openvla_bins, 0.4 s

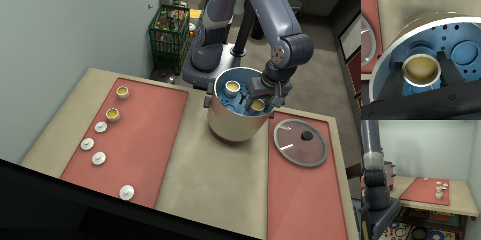R 255 -46 635, -2 51 86, -99 8 -7, 51. Base. Camera 738, 1 -52 -86

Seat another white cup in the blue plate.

128 134 138 129 130 127 95 128 128 128
